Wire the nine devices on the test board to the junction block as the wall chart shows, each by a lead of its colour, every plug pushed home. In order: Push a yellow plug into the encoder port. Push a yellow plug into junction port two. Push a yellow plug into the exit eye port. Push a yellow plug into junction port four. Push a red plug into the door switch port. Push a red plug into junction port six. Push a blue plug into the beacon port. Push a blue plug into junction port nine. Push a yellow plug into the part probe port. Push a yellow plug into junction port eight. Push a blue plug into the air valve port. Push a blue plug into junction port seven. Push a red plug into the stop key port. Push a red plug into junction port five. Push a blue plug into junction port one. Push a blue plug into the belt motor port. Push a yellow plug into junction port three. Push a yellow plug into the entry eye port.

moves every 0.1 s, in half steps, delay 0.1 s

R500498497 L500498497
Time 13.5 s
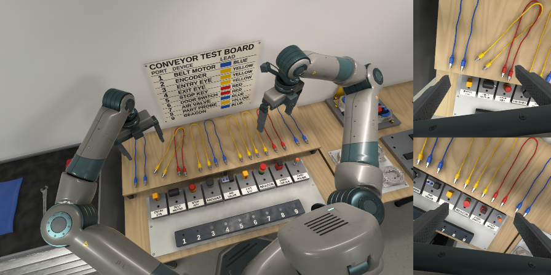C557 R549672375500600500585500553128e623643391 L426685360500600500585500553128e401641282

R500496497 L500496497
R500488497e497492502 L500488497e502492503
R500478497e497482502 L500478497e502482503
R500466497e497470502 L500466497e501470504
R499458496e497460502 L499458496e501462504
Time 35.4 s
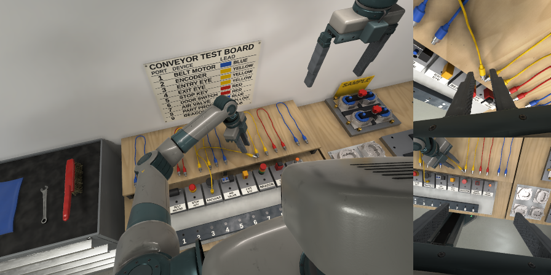C557 R573608361500600500598500521128e647579350 L527720375535593485541500591031e442665327

hold
L498498497
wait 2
L507504493497500492490
L518512487495500489500
L526524484492500486500
L529530482494500485500
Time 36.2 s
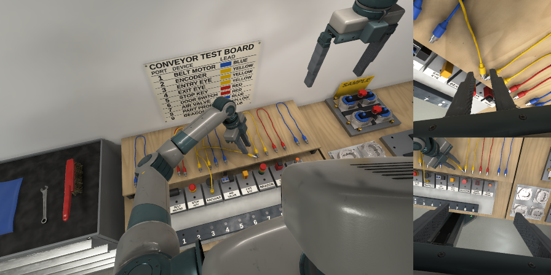C557 R573608361500600500598500521128e647579350 L530722374539590482541500591031e443667326

L526540484494500485500
L520542486496500488500
L511538492
L504524495
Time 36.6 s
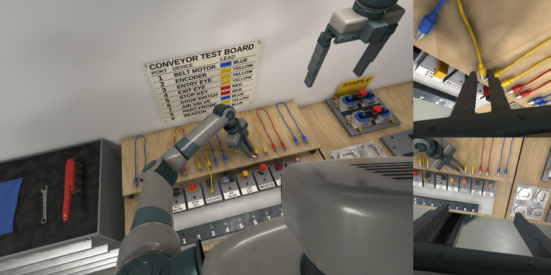C557 R573608361500600500598500521128e647579350 L534729372545587479541500591021e445671323

L500512497
L499504498
hold
L498498497500500500480
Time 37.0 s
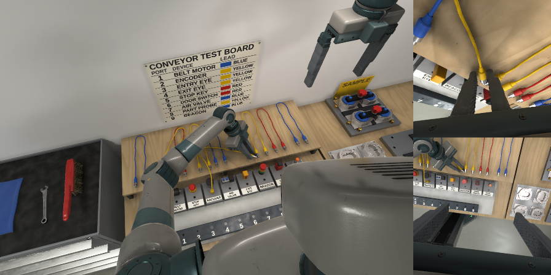C557 R573608361500600500598500521128e647579350 L534731372546586479541500591021e446673322

hold
hold
hold
hold
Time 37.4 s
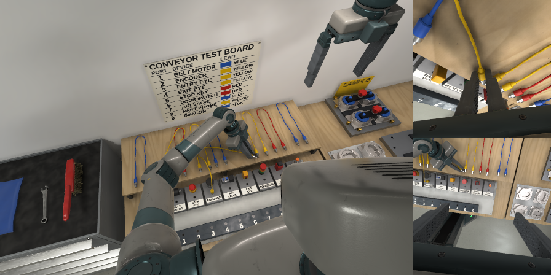C557 R573608361500600500598500521128e647579350 L534731371546586479541500591014e446673322

hold
hold
hold
L494476499503506505500
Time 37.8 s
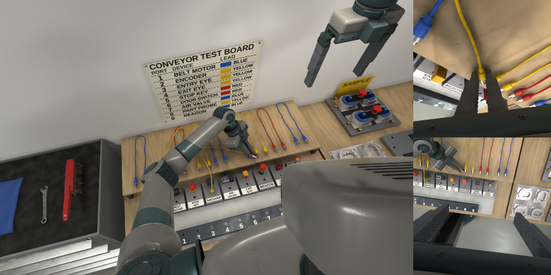C557 R573608361500600500598500521128e647579350 L534731371546586479541500591014e446673322

L489450498505514511500
L483420497511524519500
L477404494514530524500
L469388495518536529500e500414559
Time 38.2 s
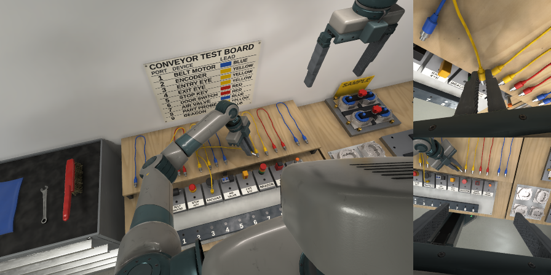C557 R573608361500600500598500521128e647579350 L532722372538590480549499587014e445669325

L464380494520538532500
L461376493526542533500
L460378491527544532500e491380557
L459386490529546531500e483368553
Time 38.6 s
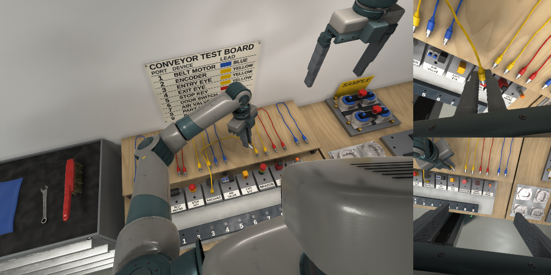C557 R573608361500600500598500521128e647579350 L526700371513599489571498571014e444649337

L456398487532546529500e476360546
L459420480533546526500e476378532
L460442474536544524500e473388521
L463468468537544521500e472420509
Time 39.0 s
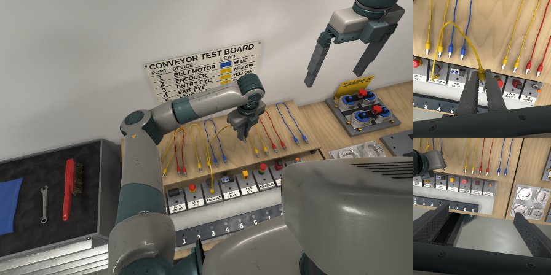C557 R573608361500600500598500521128e647579350 L520686369498600506586499551014e440631343

L465488464540544519500e474450501
L467508460541542517500
L467522460545540515500
L467538457548538513500
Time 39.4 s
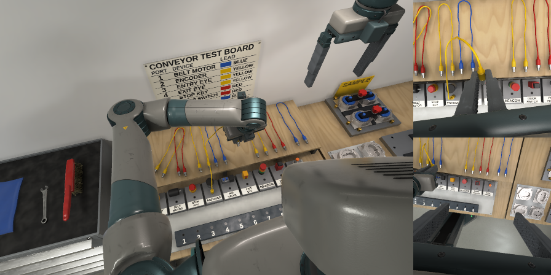C557 R573608361500600500598500521128e647579350 L514684363491594532596499527014e435621344

L468548454550534509500
L466558451551530506500
L463564448552526505500
L460568443551520503500e482600464
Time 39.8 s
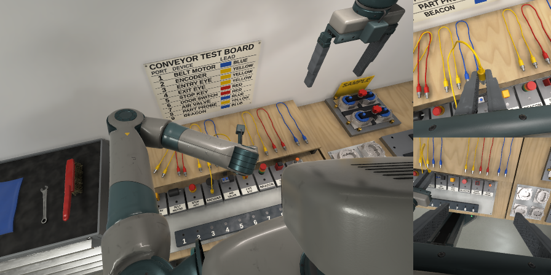C557 R573608361500600500598500521128e647579350 L508693356496580560600500507014e431627341

L458566437550514502500
L459554434543508499500e481618445
L460540433536504499500e475618432
L460532433530500498500e448636395
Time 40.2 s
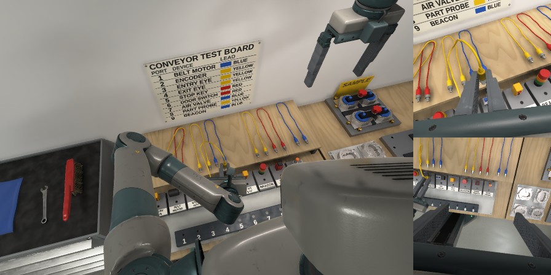C557 R573608361500600500598500521128e647579350 L500705344502558582600500498014e428651331

L453530423529496499500e428650355
L444528410529494499500e420644329
L436526398524492500500e422618322
L433526390520492501500e426592320
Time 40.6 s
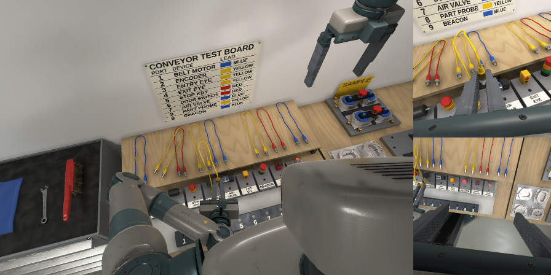C557 R573608361500600500598500521128e647579350 L493710332500546589600500500014e419670312

L435530389514490500500e427570315
L436536391508490501500e429550311
L438546394501490502500e434528312
L442558399496490501500e441510322
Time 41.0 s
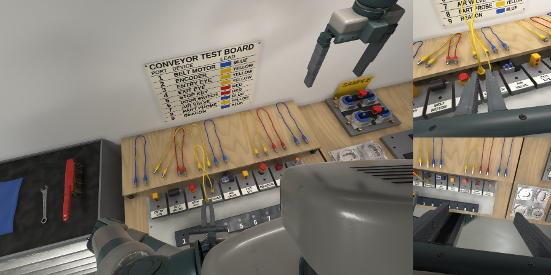C557 R573608361500600500598500521128e647580350 L481716313494540592600500506014e406684280

L450568411489492498500e453498342
L458574422486492498500e464492369
L468572440484494499500e475490401
L478564454484496499500e485490437
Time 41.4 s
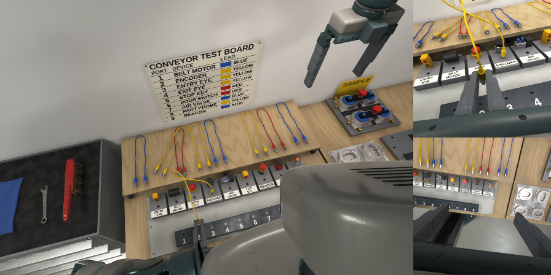C557 R573608360500600500598500521128e647580350 L473728298490545588599500512014e397686251

L488544472
hold
hold
hold
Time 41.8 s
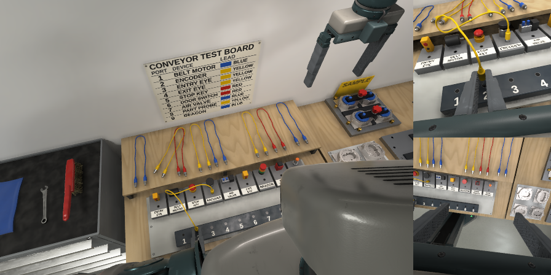C557 R573608361500600500598500521128e647579351 L470735293489550586599500513014e396685243

hold
hold
hold
L502500499
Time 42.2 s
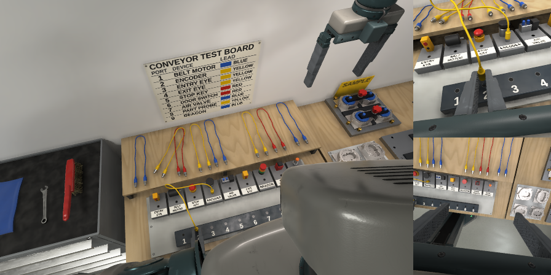C557 R573608361500600500598500521128e647579351 L470735293489551586599500513014e395685243

hold
hold
hold
hold
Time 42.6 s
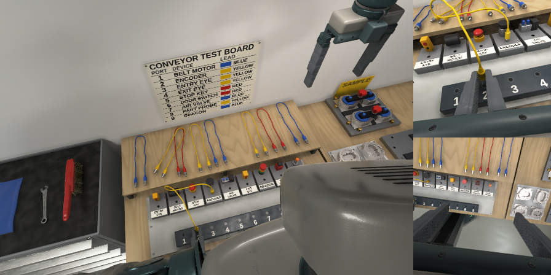C557 R573608361500600500598500521128e647579351 L471735293489551586599500513014e396685243

hold
hold
hold
hold
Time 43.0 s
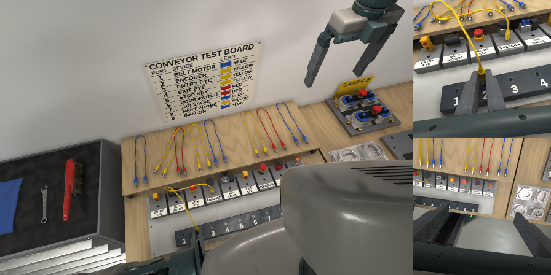C557 R573608361500600500598500521128e647579351 L471735293489551586599500513014e396685243

hold
hold
L500500497
L499504498
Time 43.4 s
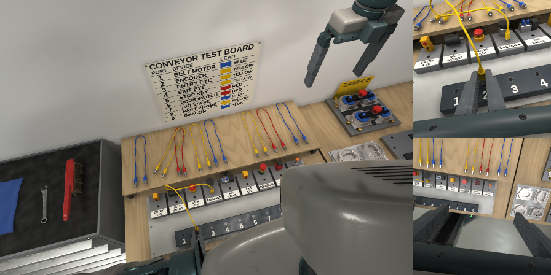C557 R573608361500600500598500521128e647579351 L471735293489551586599500513014e396685243

L499508498
L499512498
L500512497
L500514497
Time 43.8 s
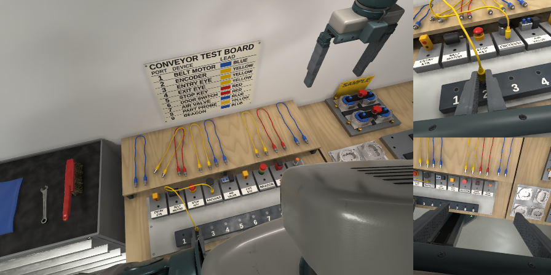C557 R573608361500600500598500521128e647579351 L471737293489550586599500513014e396685243

L500514497499500498500
L500516497
L502516499
L502520499
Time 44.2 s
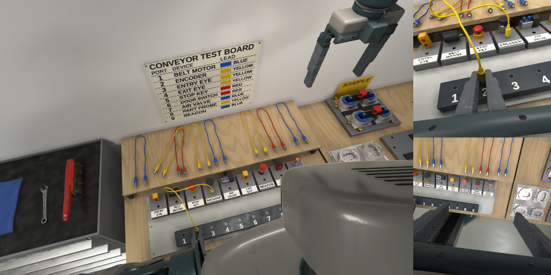C557 R573608361500600500598500521128e647579351 L471739293489550586599500513014e396685242

L502520499
hold
hold
L500510500
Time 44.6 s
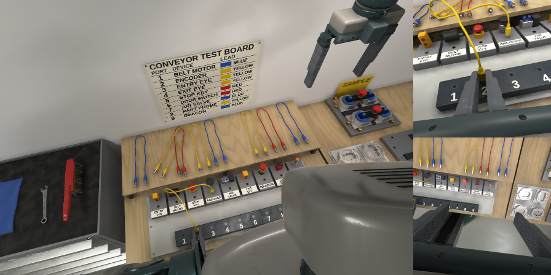C557 R573608360500600500598500521128e647580351 L471740293489548587599500513014e397686242

L500506500
L500500500
L500496500e495498511
hold
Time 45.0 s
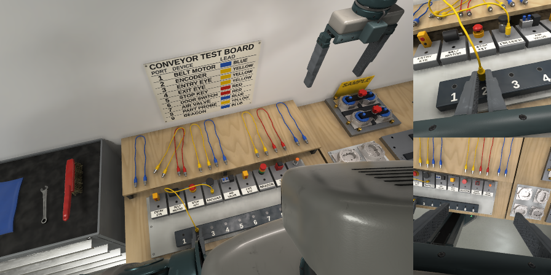C557 R573608361500600500598500521128e647580351 L471740293489550586599500513014e396685242

hold
hold
hold
hold
L500498497500500500500
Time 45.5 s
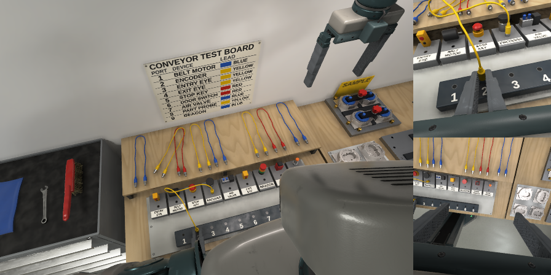C557 R573608361500600500598500521128e647580351 L471740293489552585599500513014e396685243

hold
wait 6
L500498497500500500515
L500498497500500500510
hold
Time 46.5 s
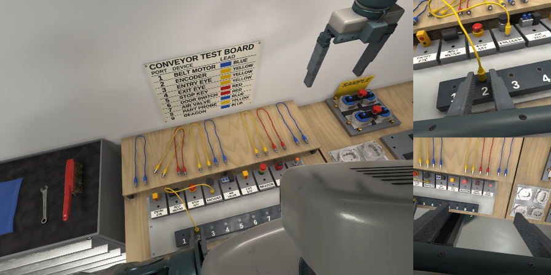C557 R573608361500600500598500521128e647580351 L471739293489552585599500513029e396685243

hold
hold
L500482493506504501500
L503452483510512500500
L502434479511520502500
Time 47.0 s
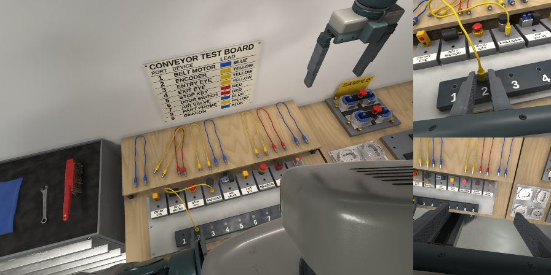C557 R573608361500600500598500521128e647580351 L471739293490551585599500512024e396685243

L500430486511526502506e450452498
L495434506510530500500e439436514
L487436531512534499500e427418524
L478440552509536499500e419396530
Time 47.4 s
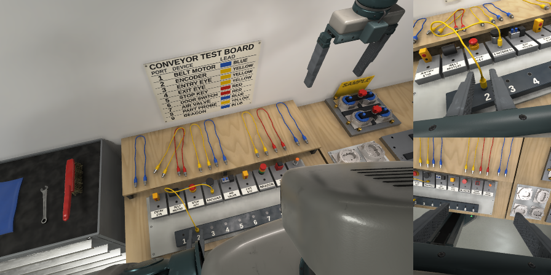C557 R573608360500600500598500521128e647580350 L471728291501546589600500498030e388678242

L472444568507536500500
L464450581500534500500
L459462587494532502500
L450474593486530505500e438364519
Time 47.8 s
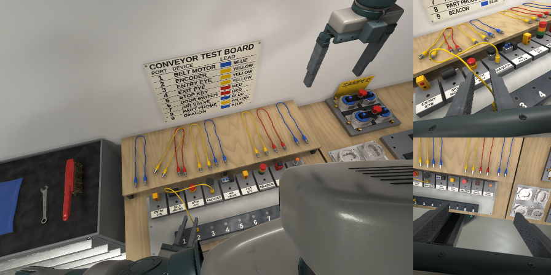C557 R572608361500600500598500521128e647580351 L466718302520542588597500477030e374659247

L447482595479526508500e449372521
L445484589474520511500e462386522
L446484577469514512500e470400521
L450484564468510513500e481414528
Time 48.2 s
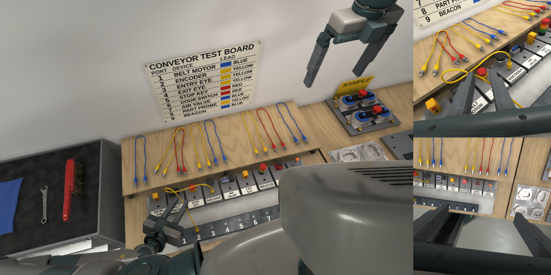C557 R572608361500600500598500521128e647580350 L457715319532553579592501462030e364636250

L451480552466506514500e488422535
L451476542464502515500e491422543
L452472533463498516500
L451464524461494517500
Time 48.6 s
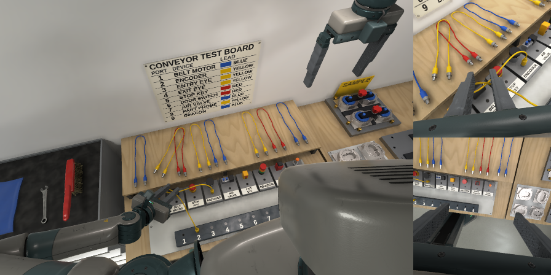C557 R572608361500600500598500521128e647580350 L448711330530570565590500457030e361622255

L450458516461492517500
L446448506459490519500
L442438497455484519500
L439426489451478520500
